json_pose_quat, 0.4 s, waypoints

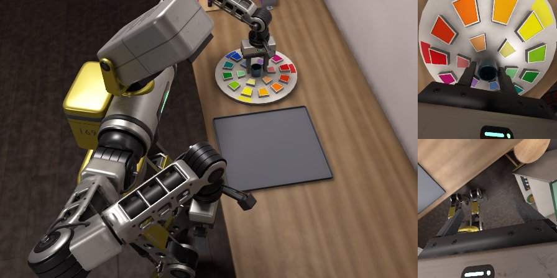R 279 -291 292, 0 0 -100, 0 -100 0, 110. L 300 466 40, 0 0 -100, -94 -35 0, 48. Base. Camera 394 -761 1172, -14 61 -78, 98 19 -3
{"right": {"position": [0.279, -0.291, 0.292], "rotation": [0.000, -1.000, 0.001, 0.000], "gripper": 0.110}, "left": {"position": [0.300, 0.466, 0.040], "rotation": [0.001, -0.821, 0.571, 0.000], "gripper": 0.048}, "base": [0.000, 0.000, 0.000]}

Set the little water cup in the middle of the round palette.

{"right": {"position": [0.279, -0.291, 0.293]}, "left": {"position": [0.299, 0.467, 0.042], "rotation": [-0.014, -0.821, 0.571, -0.019]}}
